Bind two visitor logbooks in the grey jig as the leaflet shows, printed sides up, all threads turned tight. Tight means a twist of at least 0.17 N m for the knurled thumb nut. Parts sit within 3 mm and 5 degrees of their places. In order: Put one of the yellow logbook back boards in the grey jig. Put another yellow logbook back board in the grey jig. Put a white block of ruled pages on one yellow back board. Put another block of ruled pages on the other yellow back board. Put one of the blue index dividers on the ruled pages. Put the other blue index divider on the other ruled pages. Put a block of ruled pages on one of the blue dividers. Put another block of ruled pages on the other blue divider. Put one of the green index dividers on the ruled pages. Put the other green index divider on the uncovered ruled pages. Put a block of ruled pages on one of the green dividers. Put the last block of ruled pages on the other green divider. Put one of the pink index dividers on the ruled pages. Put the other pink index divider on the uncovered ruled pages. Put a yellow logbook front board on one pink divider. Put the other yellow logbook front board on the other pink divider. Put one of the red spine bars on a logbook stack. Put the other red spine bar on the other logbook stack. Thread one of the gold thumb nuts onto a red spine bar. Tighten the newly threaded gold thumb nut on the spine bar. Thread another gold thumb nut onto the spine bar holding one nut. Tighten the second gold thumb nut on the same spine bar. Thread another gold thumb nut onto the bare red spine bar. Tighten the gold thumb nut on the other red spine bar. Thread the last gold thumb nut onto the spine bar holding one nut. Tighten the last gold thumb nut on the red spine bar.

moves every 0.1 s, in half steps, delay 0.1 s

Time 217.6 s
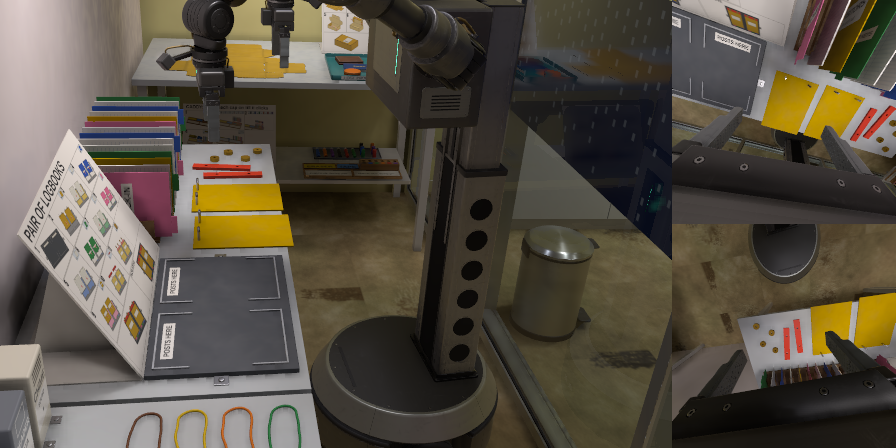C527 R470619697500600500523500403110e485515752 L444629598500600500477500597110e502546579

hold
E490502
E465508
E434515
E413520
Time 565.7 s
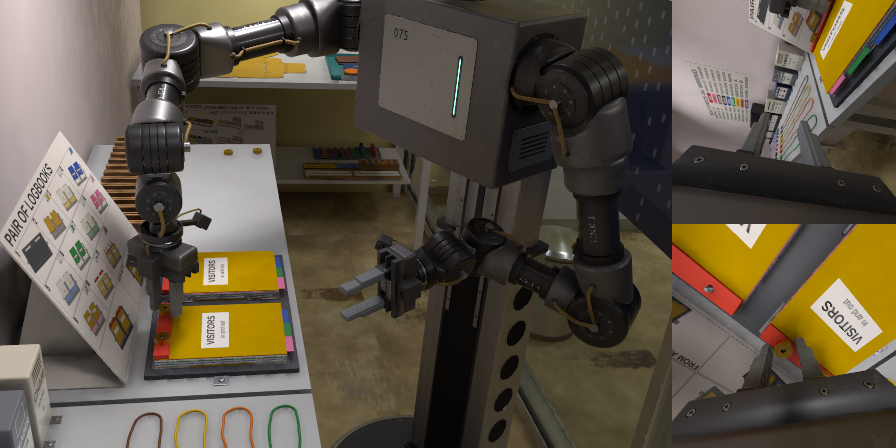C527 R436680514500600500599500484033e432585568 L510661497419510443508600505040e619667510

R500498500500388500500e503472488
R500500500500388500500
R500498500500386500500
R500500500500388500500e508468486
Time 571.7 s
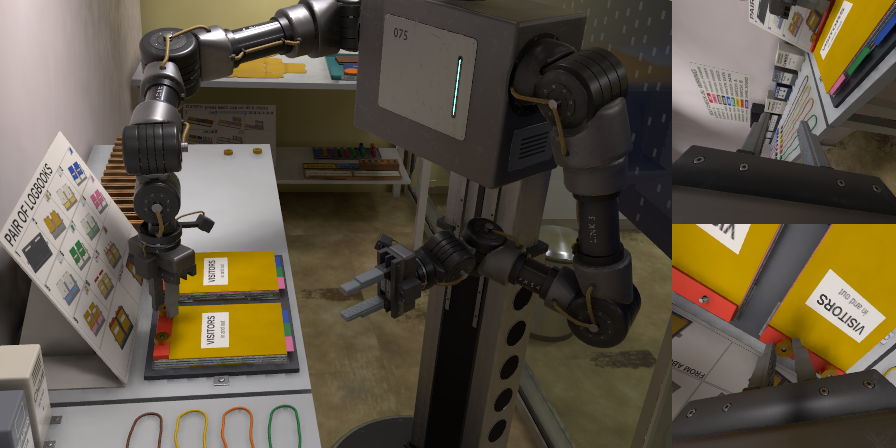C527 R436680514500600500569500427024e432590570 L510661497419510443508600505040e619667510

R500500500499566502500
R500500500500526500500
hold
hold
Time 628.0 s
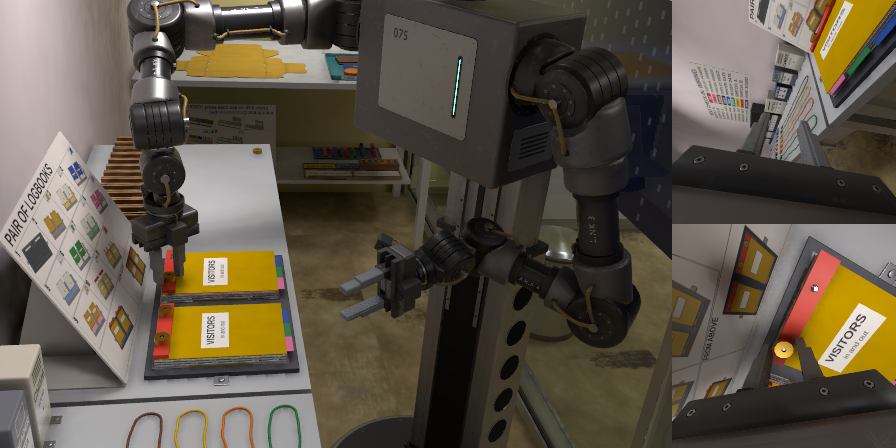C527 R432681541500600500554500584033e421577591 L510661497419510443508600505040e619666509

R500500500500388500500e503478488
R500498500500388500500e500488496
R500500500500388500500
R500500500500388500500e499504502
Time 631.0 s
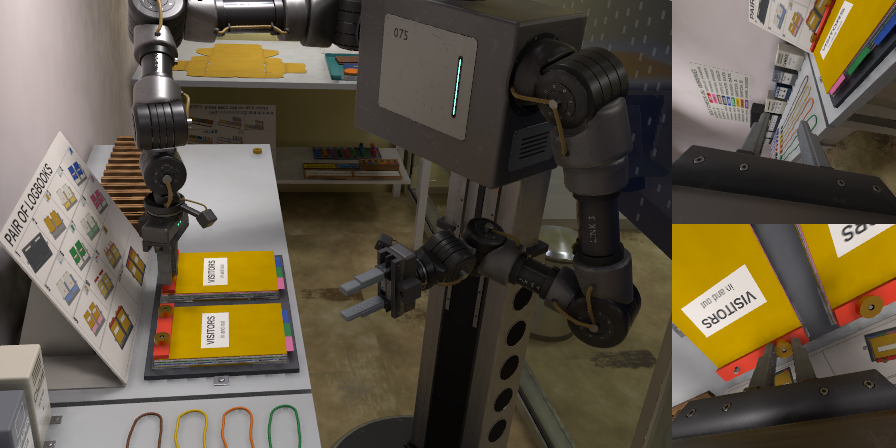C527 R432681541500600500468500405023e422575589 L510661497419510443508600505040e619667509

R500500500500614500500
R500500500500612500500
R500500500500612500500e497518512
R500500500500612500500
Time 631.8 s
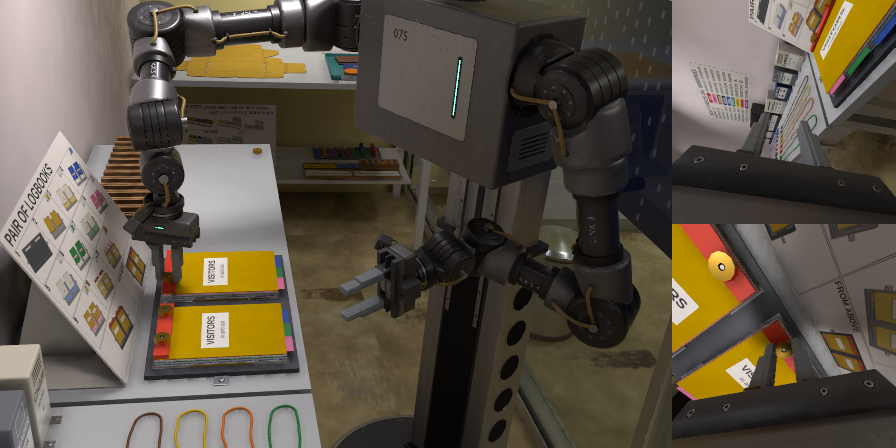C527 R432681541500600500408500539023e421584594 L510661497419510443508600505040e619667510

R502500501500596500500
R502500501500568500500
R502500501500546500500
R502500501500538500500
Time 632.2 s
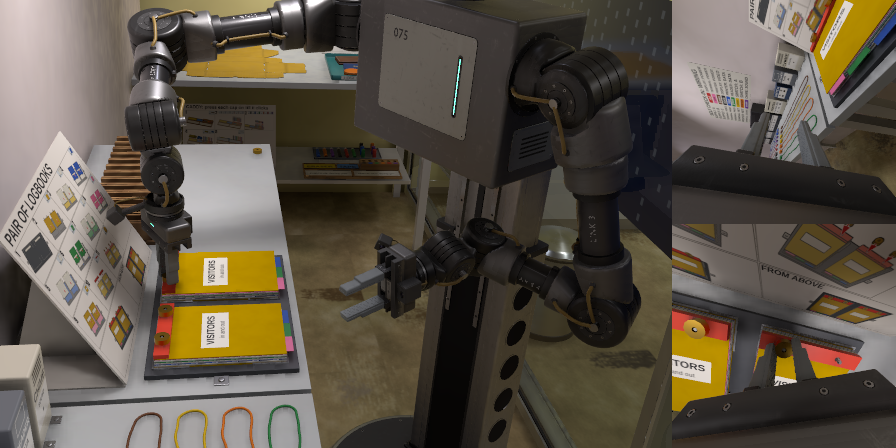C527 R432681541500600500447500585022e421586595 L510661497419510443508600505040e619666509

R502500501500538500500
R502500501500538500500
R502500501500538500500
R502500501500538500500
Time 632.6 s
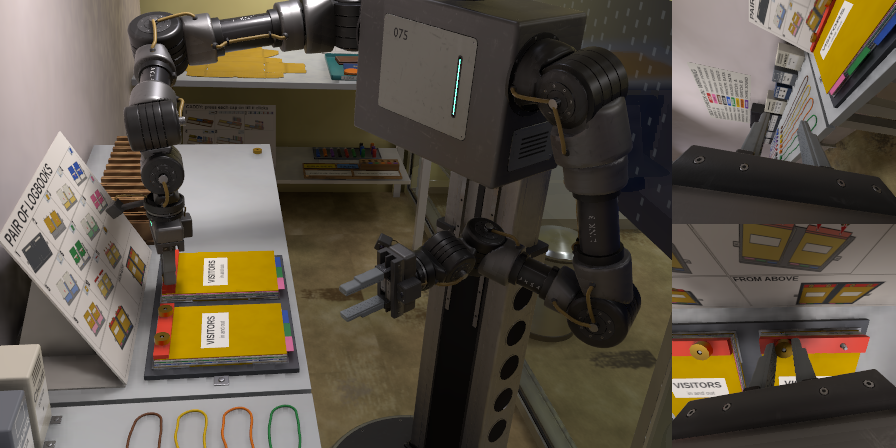C527 R432681541500600500472500596022e421588595 L510661497419510443508600505040e619666509

R502500501500538500500e500498500
R502500501500538500500e500488496
R500500500500494500500e500502500
hold
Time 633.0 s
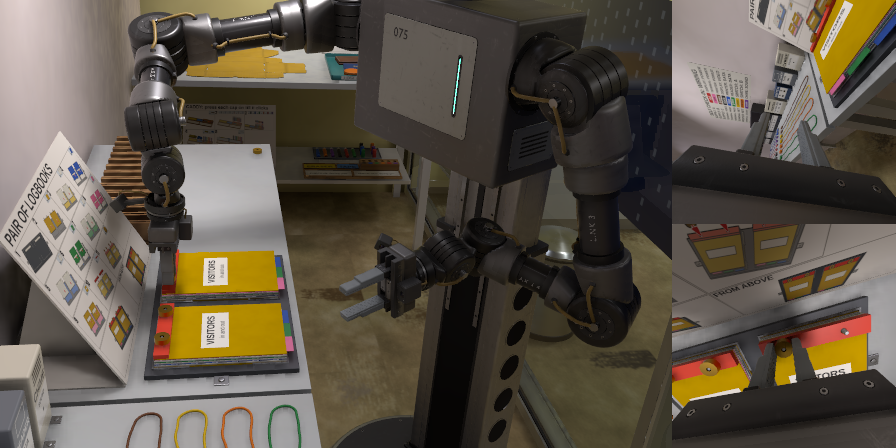C527 R432681541500600500491500600023e421588595 L510661497419510443508600505040e619666509

hold
hold
hold
R500500500500506500500
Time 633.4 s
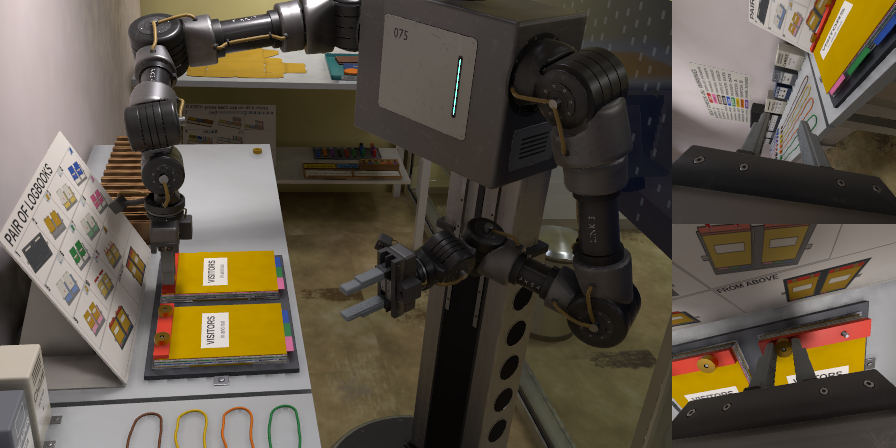C527 R432681541500600500486500599023e421588596 L510661497419510443508600505040e619667509

R500500500500510500500e500490496
R500500500500514500500e500486496
R500500500500514500500
R500500500500510500500
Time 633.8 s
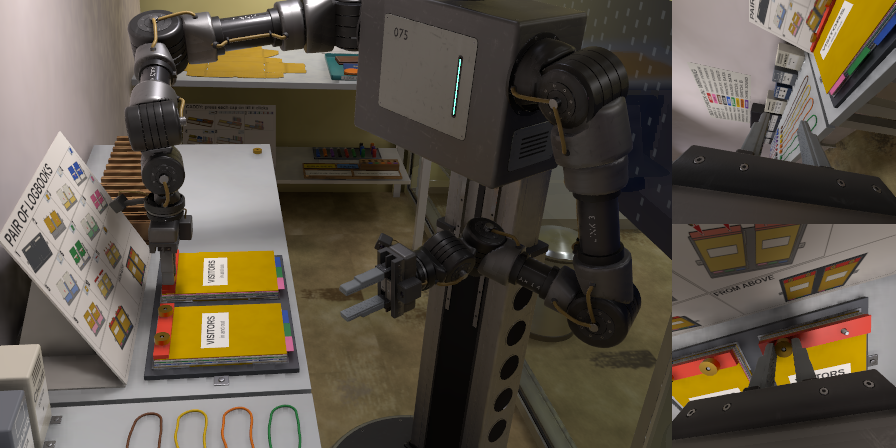C527 R432681541500600500492500600023e421587595 L510661497419510443508600505040e619666509

hold
hold
R500500500500504500517
hold
hold
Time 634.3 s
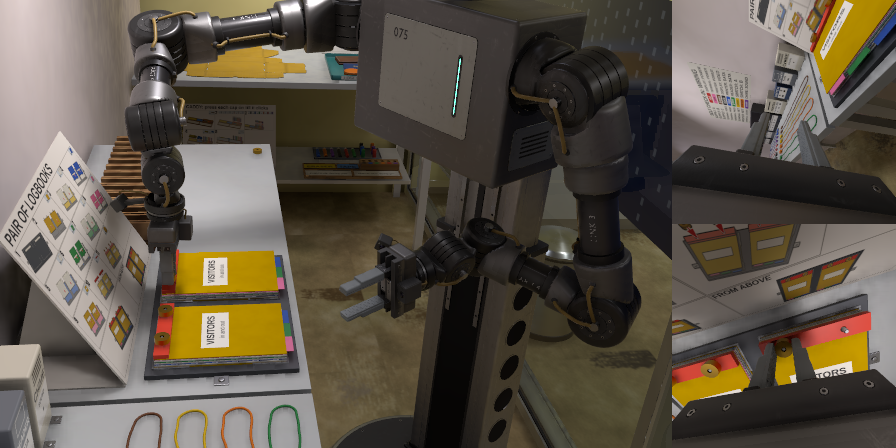C527 R432681541500600500494500600023e421587595 L510661497419510443508600505040e619666509

hold
hold
hold
R499480502
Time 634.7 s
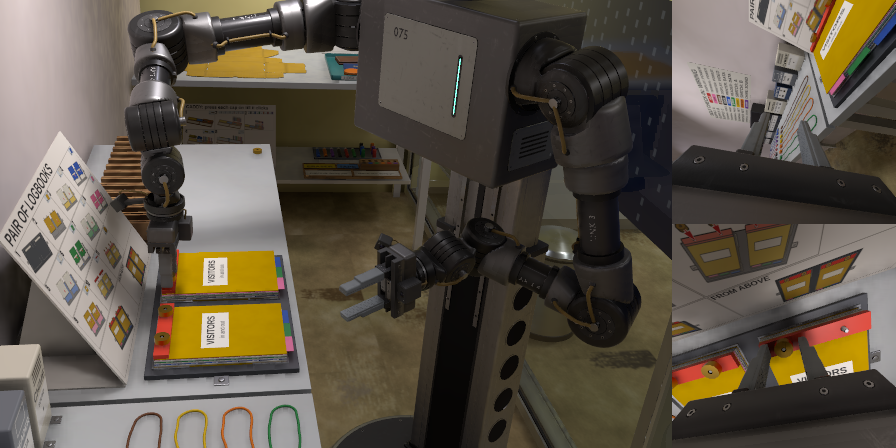C527 R432681541500600500495500600040e421587595 L510661497419510443508600505040e619666509

R500444504e494444504
R498432521500496500500e491428518
R498448549500492500500
R498472577500488500500
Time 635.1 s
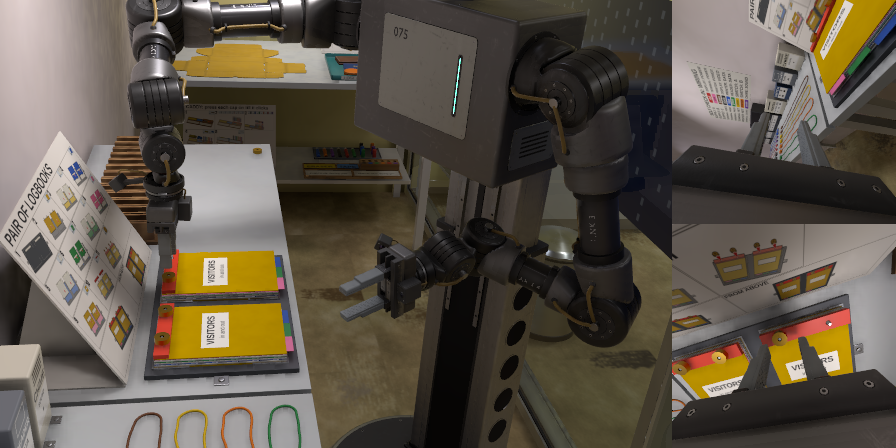C527 R432670546500600500493500600040e419576600 L511661497419510443508600506040e619666509

R496490599500484500500
R494500609501482498500
R494502614501482498500
R496500610500482500500
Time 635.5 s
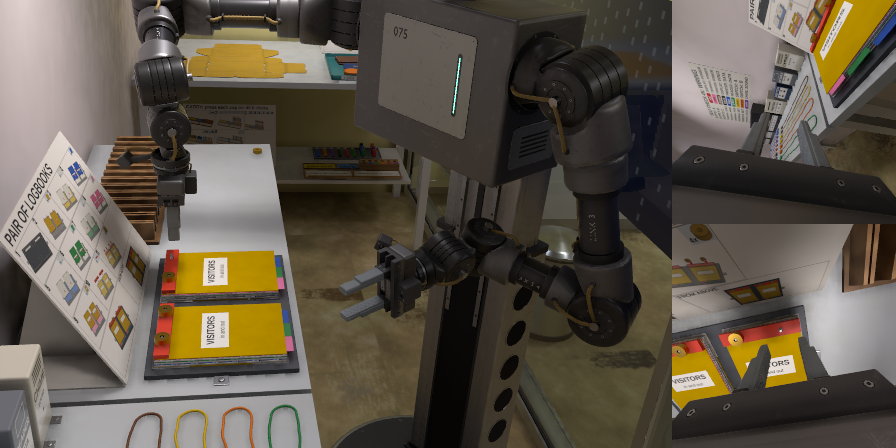C527 R430669568500600500480500598040e417575622 L510661497419510443508600505040e619666509

R496500608500482500500e515494609
R497502613502482501500
R496502610500482500500
R496502610501482498500
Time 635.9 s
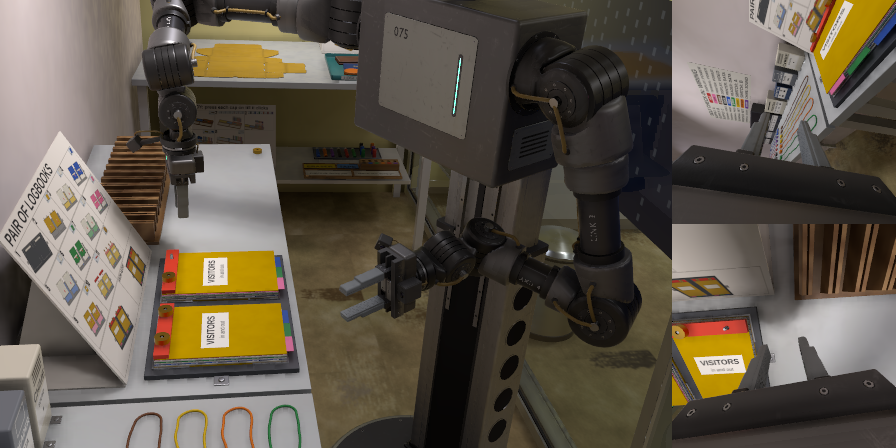C527 R429669592500600499467500594040e422575647 L510661497419510443508600505040e619666509

R498502609501482498500
R502502610502482501503
R505502609502484501500
R506502610500484500500
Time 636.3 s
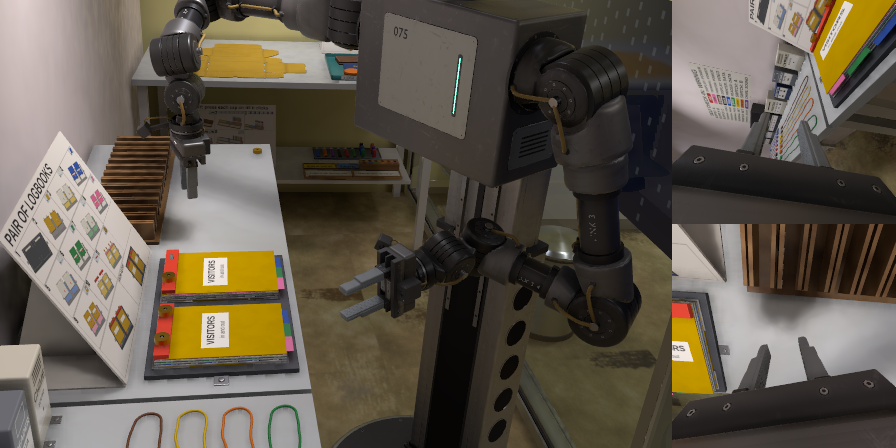C527 R429669615500600500455500589043e433576671 L510661497419510443508600505040e619666509

R510504607500482500500
R513504608500482500500
R515504609500484500500
R519506606500484500500
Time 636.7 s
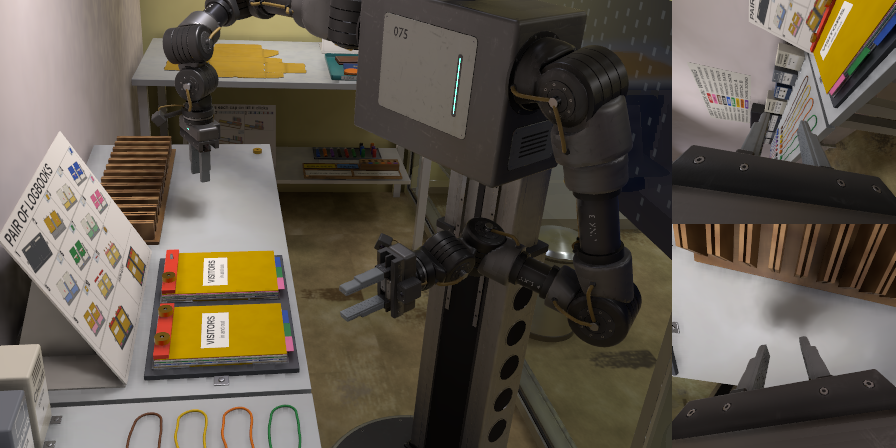C527 R432670641500600499443501582043e452578691 L510661497419510443508600505040e619666509

R521508605502484501500
R523506606502484501500
R525506606500484500500
R529506606500484500500
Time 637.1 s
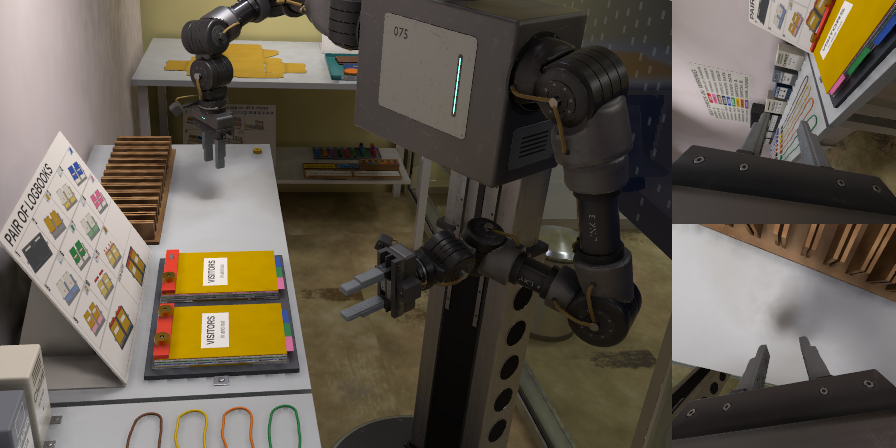C527 R437672661500600499435501576043e472578704 L510661497419510443508600505040e619666509

R530506604502484501500
R531508607502482501500
R529508606500482500500
R531508607500484500500
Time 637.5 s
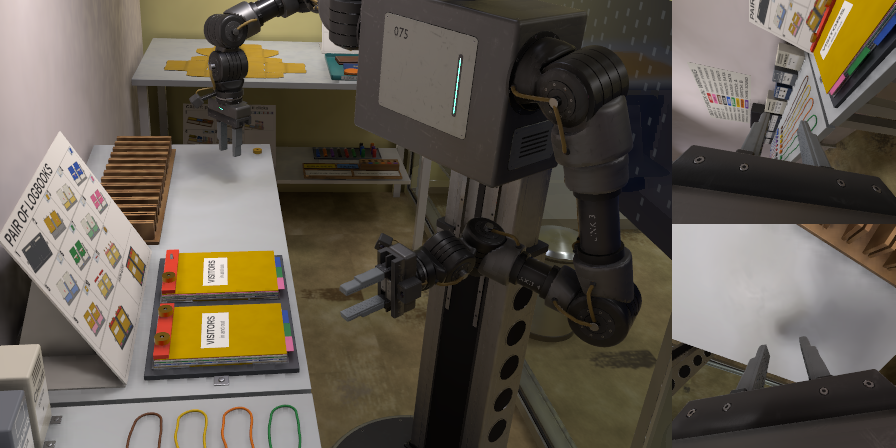C527 R443673684500600499426500567043e490575710 L510661497419510443508600505040e619666509

R532508605500484500500e561490513
R531508607502484501500e551496507
R530508604502484501500e541494505
R530506604500484500500e529490503
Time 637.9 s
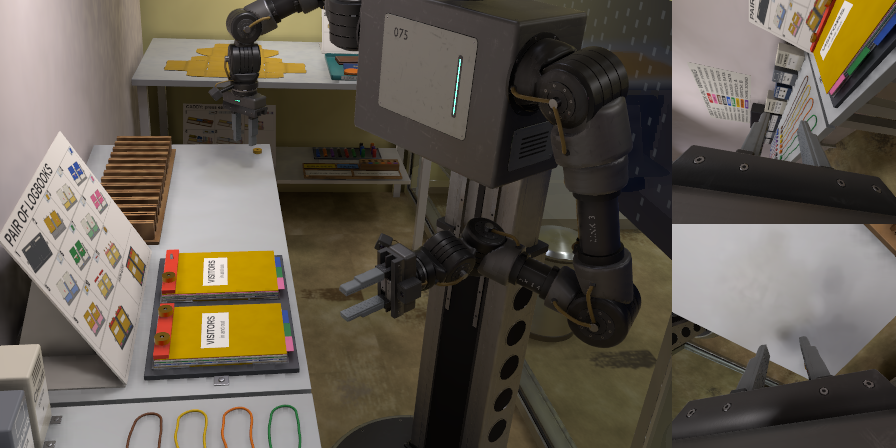C527 R450675709500600500418500557043e501573712 L510661497419510443508600505040e619666509

R531506607500484500500e523492502
R526506583502486501500e514496501
R513502539e506498500
Re500498500
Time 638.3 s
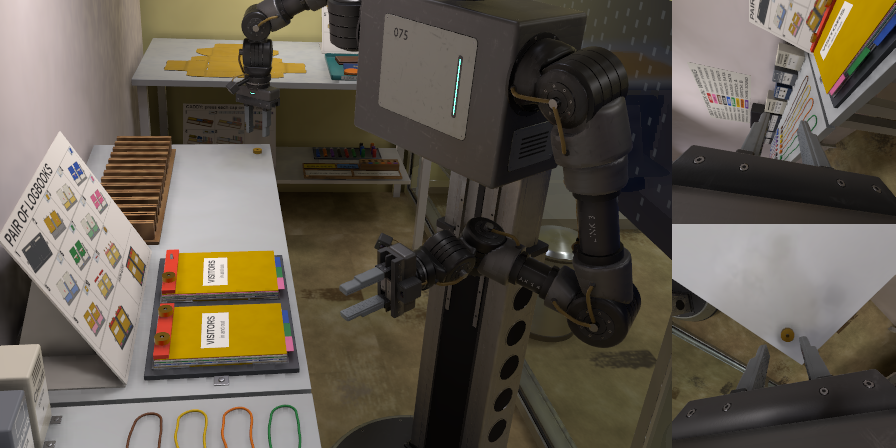C527 R455676723500600500413500550043e504572712 L510661497419510443508600505040e619667509

hold
hold
hold
hold
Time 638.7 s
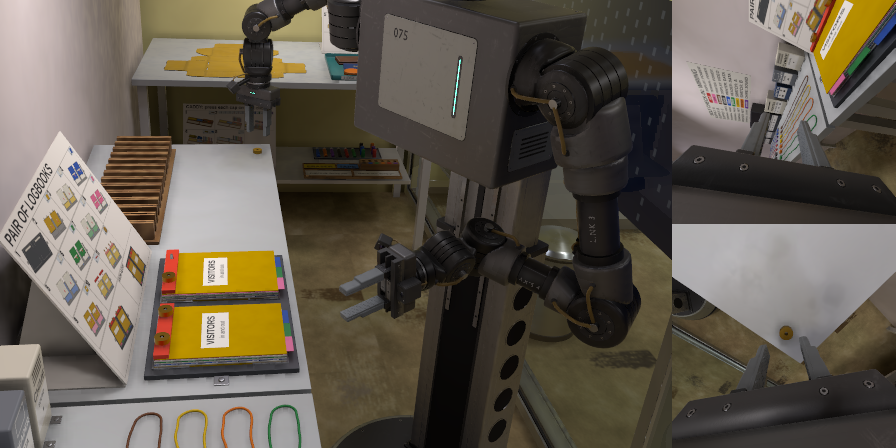C527 R454676723500600500414500550043e504572712 L510661497419510443508600505040e619667509

hold
hold
R497528501
R496552505
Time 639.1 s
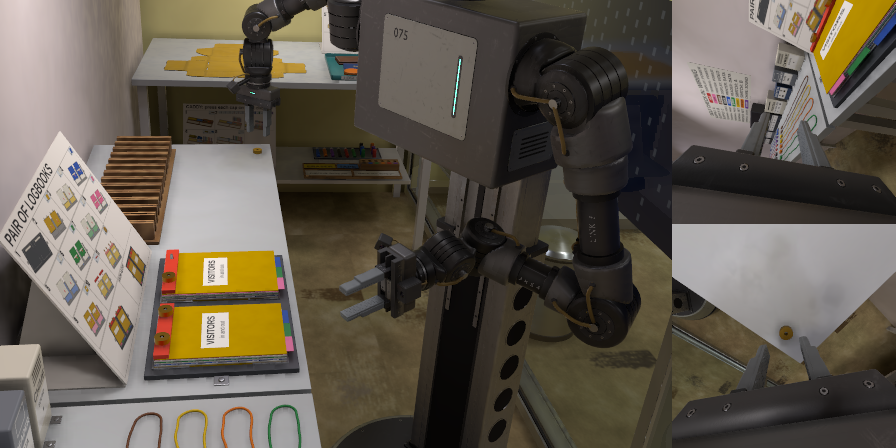C527 R454678723500600500414500550043e503573712 L510661497419510443508600505040e619667509

R495552507
R499538504
R500532500
R501526498500500500500
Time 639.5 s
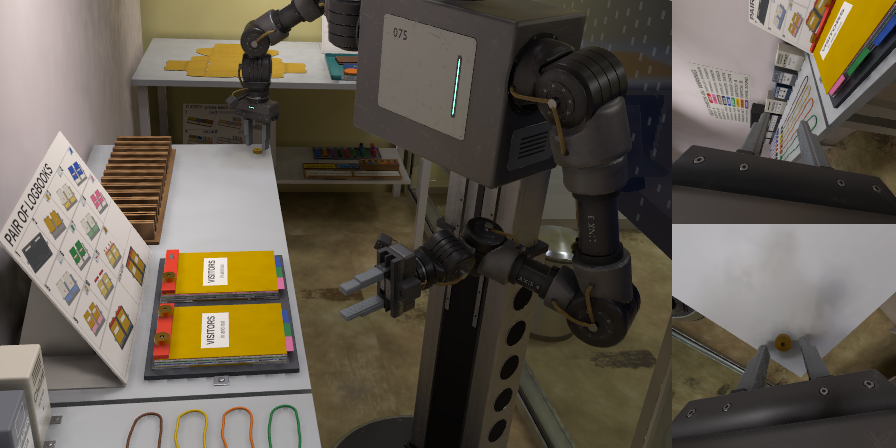C527 R454688724500600500414500550043e500579712 L510661497419510443508600505040e619667509

R501516498
hold
hold
R500498500500500500469
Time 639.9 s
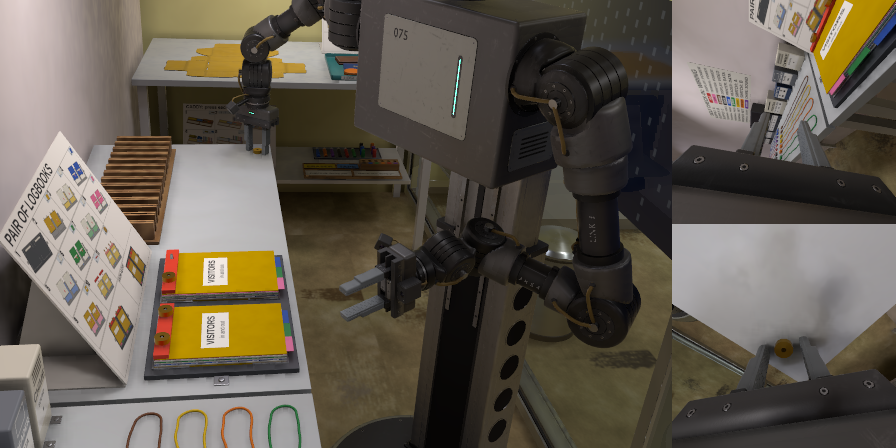C527 R454690724500600500414500550043e499580711 L510661497419510443508600505040e619667509

hold
hold
hold
hold
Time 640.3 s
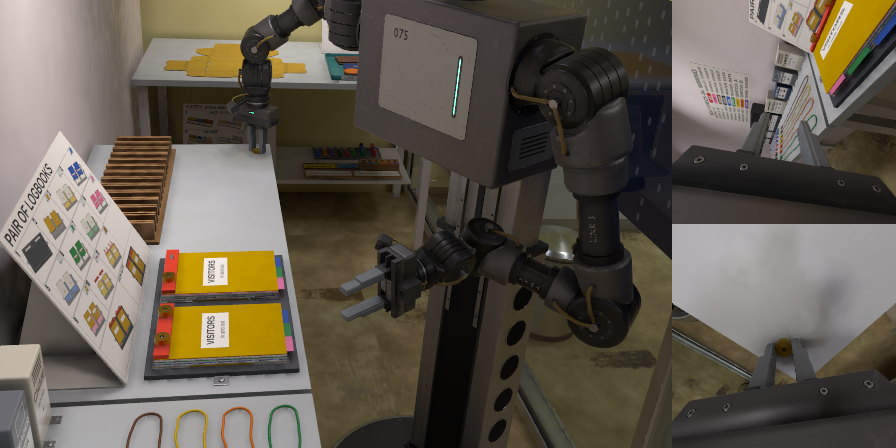C527 R454690724500600500414500550023e499580711 L510661497419510443508600505040e619667509

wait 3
R500484500
R501464498e511482504
R498438489500498500500e520466504
R493424474500494500500e520454504
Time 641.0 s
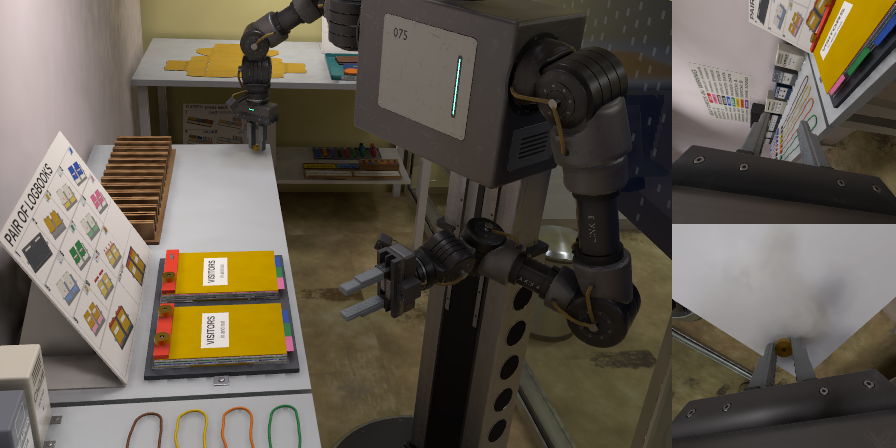C527 R453685724500600500413500550023e501576712 L510661497419510443508600505040e619666509

R484440447500484500500e503464499
R475466421498472499500e488480497
R466484405498466499500e469492497 Le500500500
R463492397500464500500e459498495
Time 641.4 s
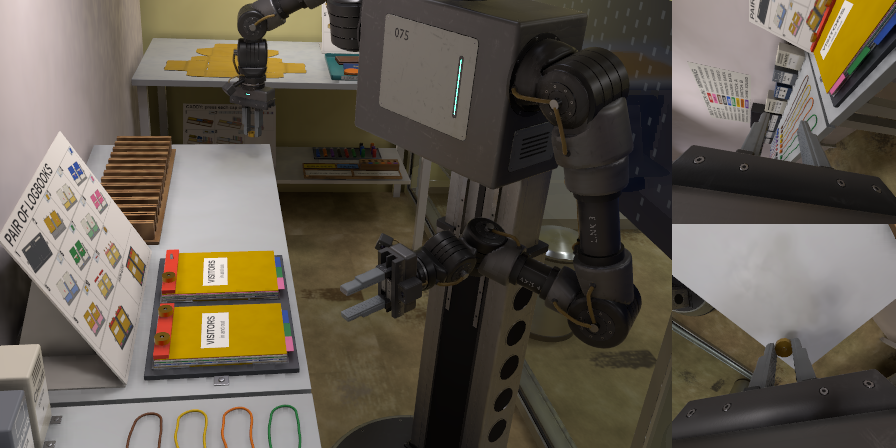C527 R450674711500600500407500537023e500571711 L511661497419510443508600505040e619667510

R462494395500464500500e449498493
R464494394498464499500e439506487
R464492394498464499500e437506486
R466492394500464500500e429510479
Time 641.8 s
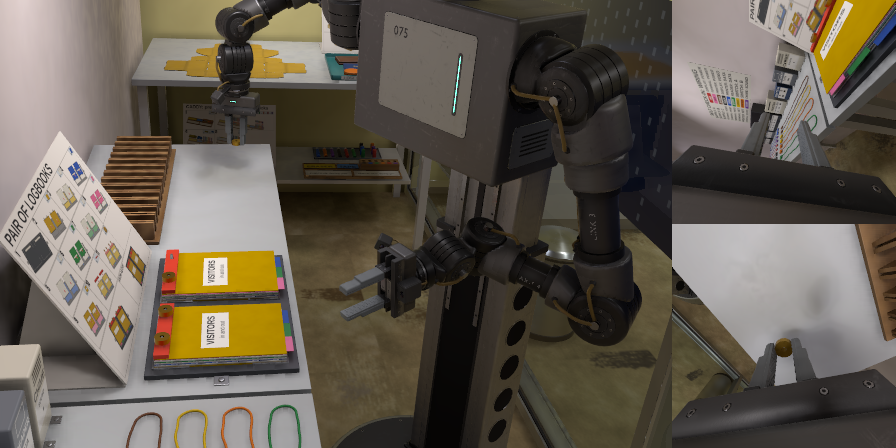C527 R442672689500600500401500511023e487571709 L510661497419510443508600505040e619666509

R464492394500464500500e420510473
R466494394500466500500e421514471
R469492393500466500500e419514466
R471494392498466499500
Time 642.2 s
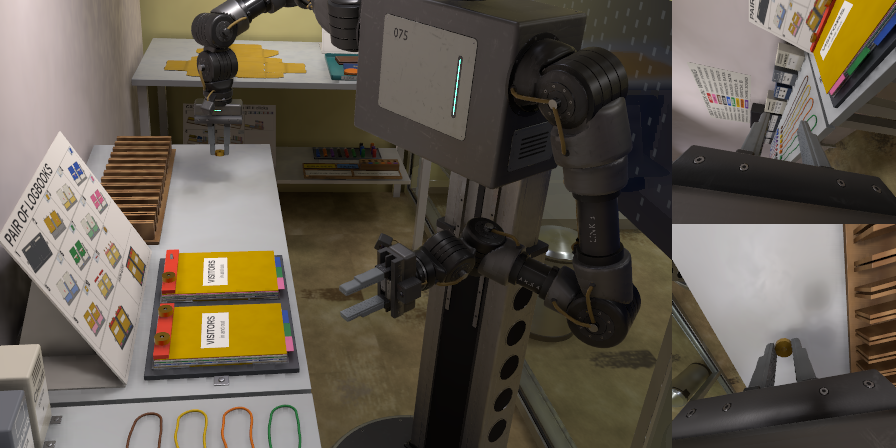C527 R434671666500600500401500485023e470574703 L510661497419510443508600505040e619666509

R473496393498464499500
R477496394500464500500
R480496391500464500500
R484498393500464500500
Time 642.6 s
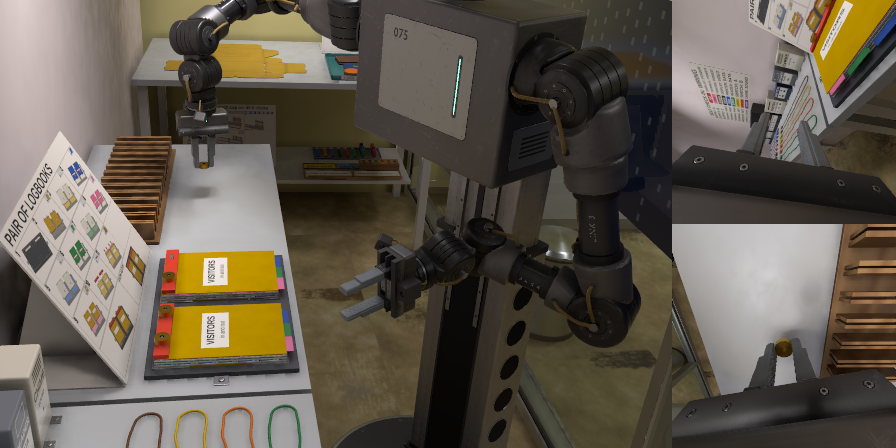C527 R429670643500600500409500459023e452577691 L510661497419510443508600505040e619666509

R487498392500462500500
R488498392500462500500
R490500393500462500500
R493500392500462500500e434510405
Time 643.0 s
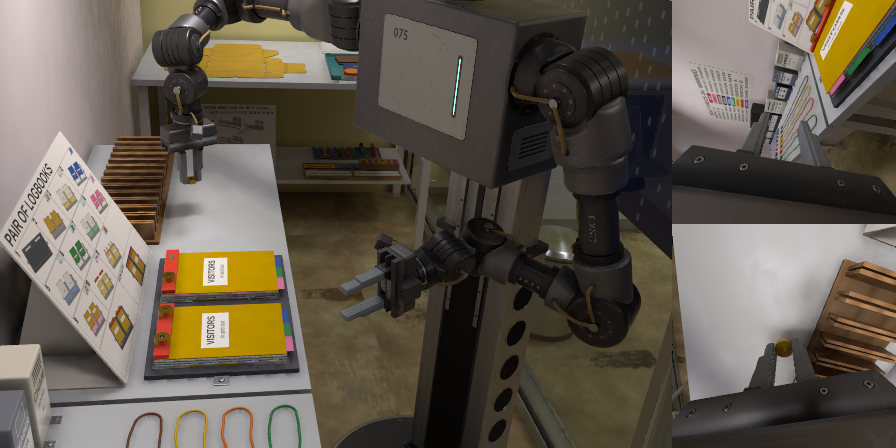C527 R426670620500600500423500436023e435581673 L510661497419510443508600505040e619666509

R497502392500462500500e438498401
R500502390498462499500e442484389
R500502390500460500500e449478388
R500500390499462502500e459482385
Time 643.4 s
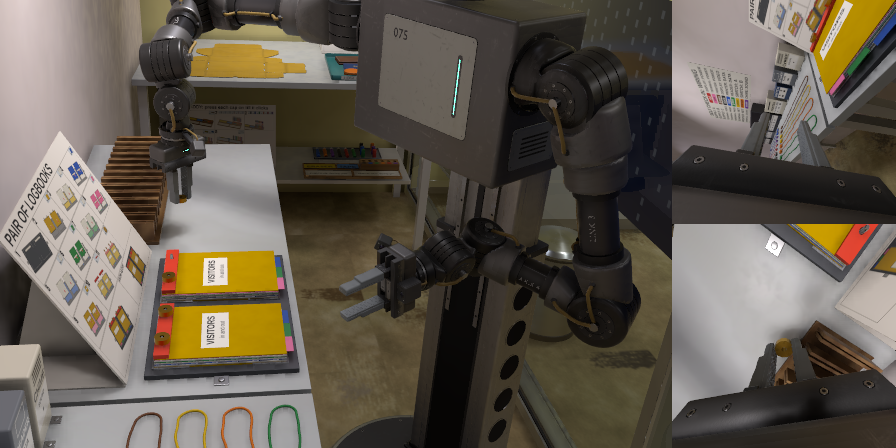C527 R426670597501600500445500417023e423579650 L510661497419510443508600505040e619667510

R502502391499462502500e467482382
R501502393498462499500e475486387
R499502392498462499500
R501504399500464500500
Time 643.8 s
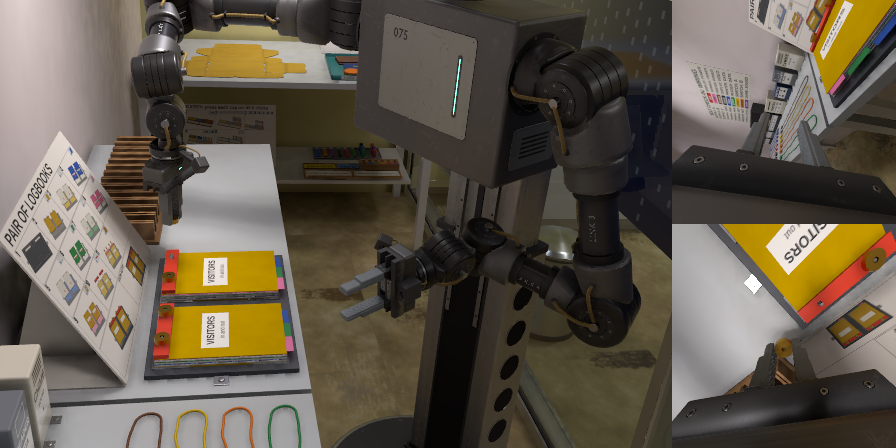C527 R426671574500600500470500404023e418576625 L510661497419510443508600505040e619666509

R501514432499474502500
R500524468
R499518491498498499500
hold
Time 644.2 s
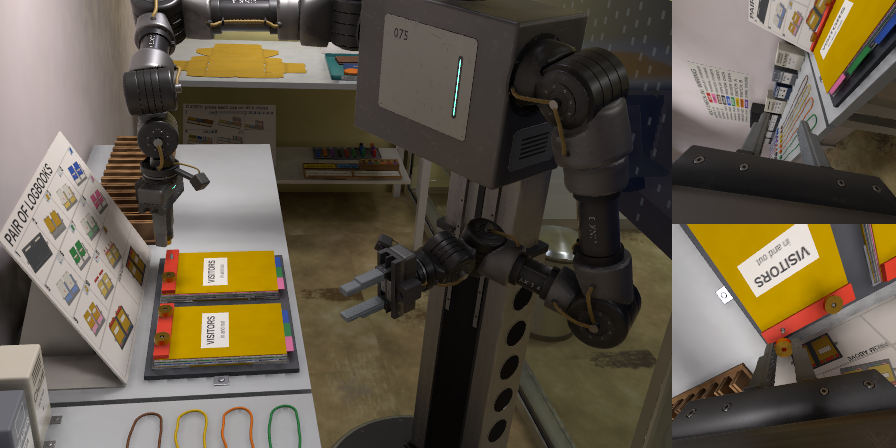C527 R426674561500600500485500401023e417579615 L510661497419510443508600506040e619666509

hold
hold
hold
hold
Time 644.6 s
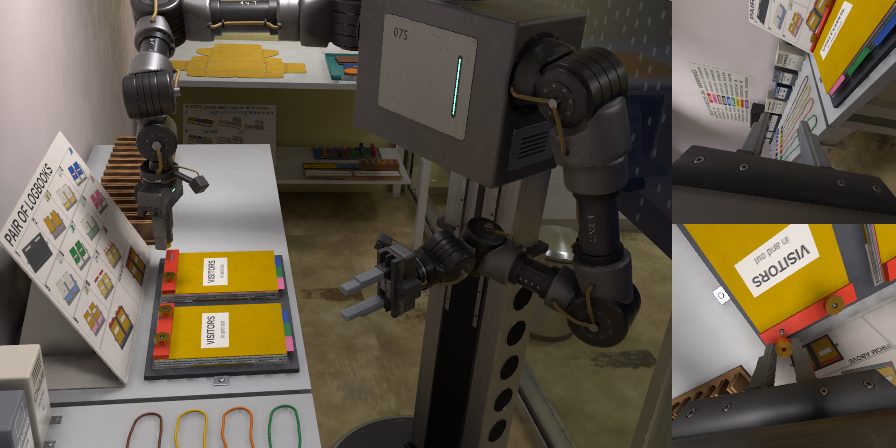C527 R426675561500600499485499401023e417579615 L510661497419510443508600505040e619666509

hold
hold
hold
hold
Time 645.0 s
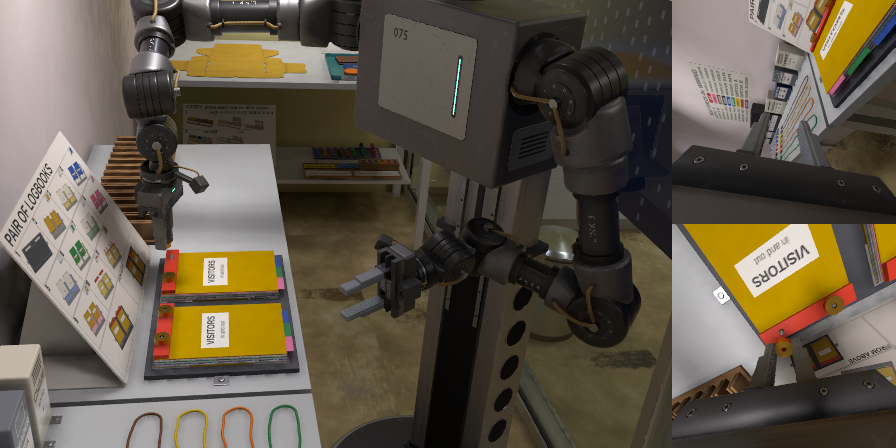C527 R426674561500600499485499401023e417579615 L510661497419510443508600505040e619666509

R503502499502498501500
R506504500502494501500
R509506499500494500500
R511506500500494500500
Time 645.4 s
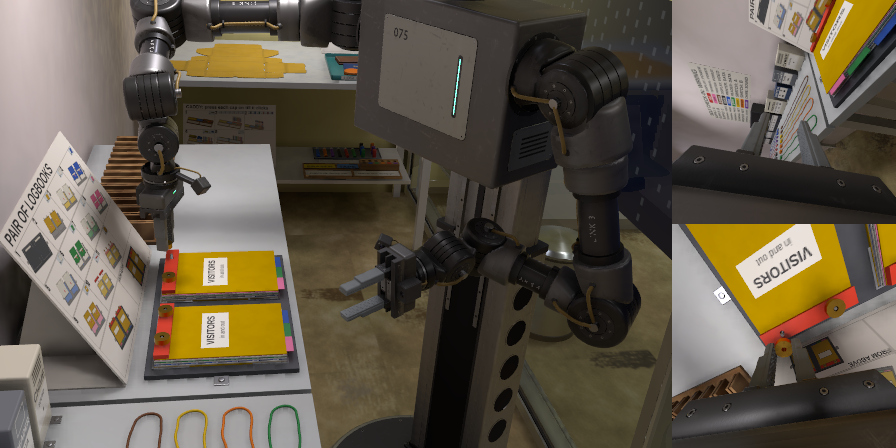C527 R427675561500600500488500401023e417579615 L510661497419510443508600505040e619666509

R511506500500494500500
R509506499500494500500
R507508498500496500500
R504510500500496500500
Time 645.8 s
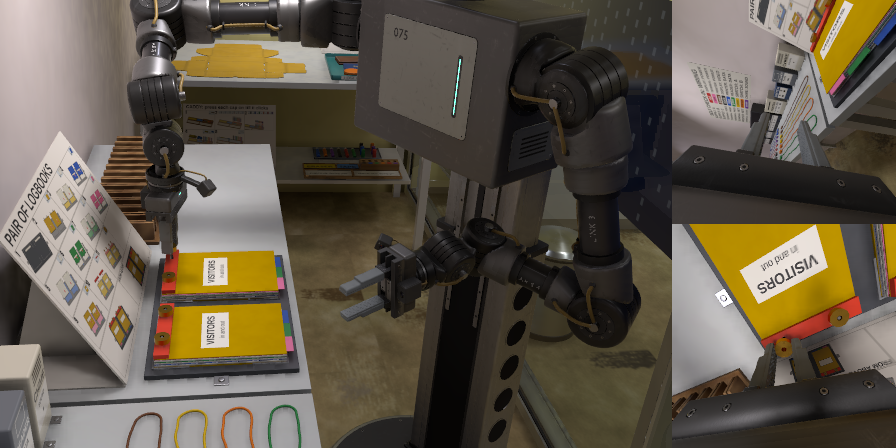C527 R429677561500600500492500400023e418580614 L510661497419510443508600505040e619666509

R503510499
R500510500
R500508500
R500506500
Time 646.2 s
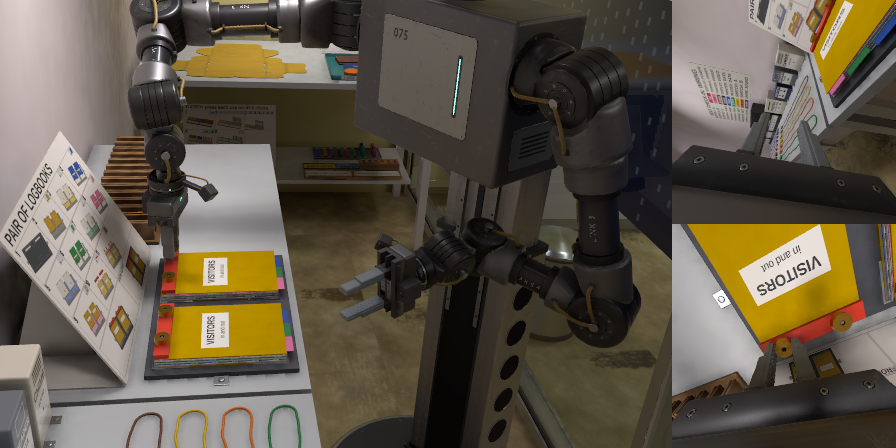C527 R429679561500600500493500400023e418582613 L510661497419510443508600505040e619666509

hold
R500502500
hold
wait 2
R502502501501546503500
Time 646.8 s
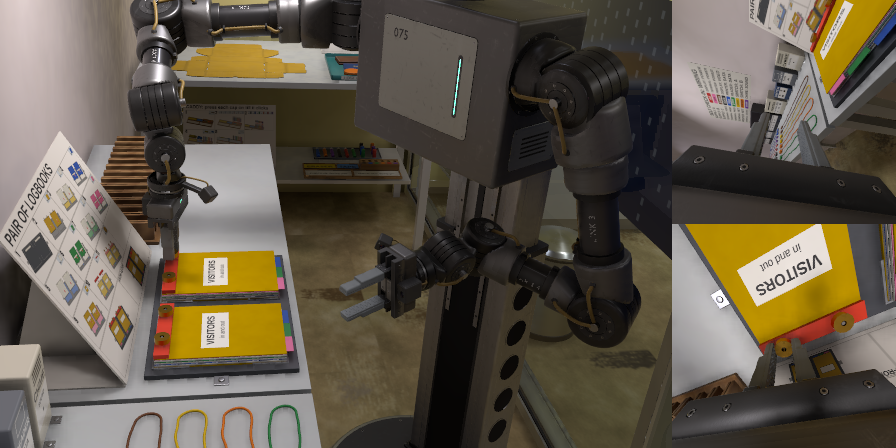C527 R429680561500600500489500401023e418582613 L510661497419510443508600505040e619666509

R502502501499592502500
R502502501500610500500
R502502501500612500500
R500502500500614500500e500508504
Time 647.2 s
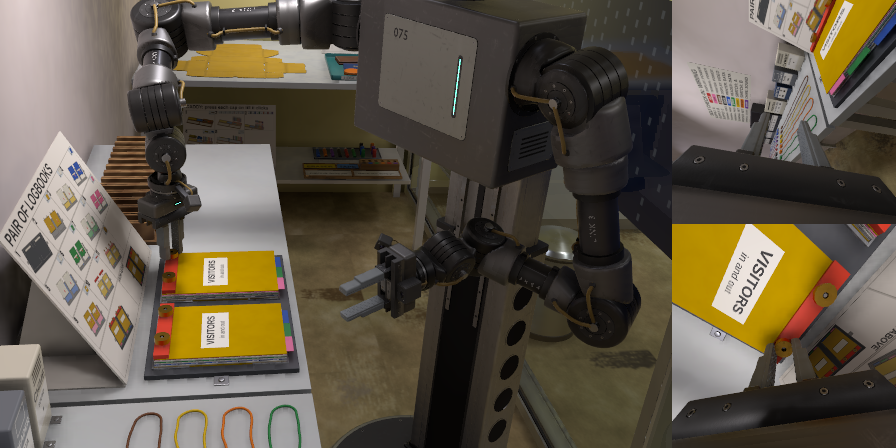C527 R429680561499600501428500431022e418585614 L510661497419510443508600505040e619666509

R500502500498612499500
R500502500499614502500
R500502500499612502500e500500500
R500502500499612502500e499490497
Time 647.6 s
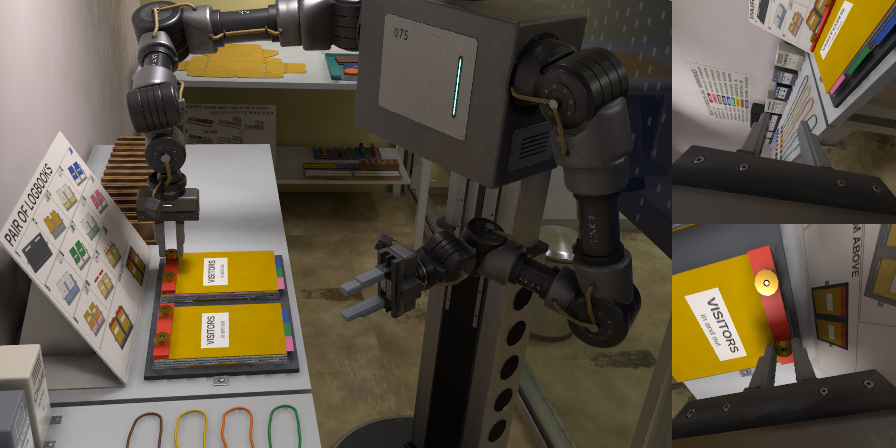C527 R429680561500600500400500506023e418586615 L510661497419510443508600505040e619666509

R500502500499612502500
R500502500500612500500
R500502500500612500500e500500500
R500502500499612502500e500494496
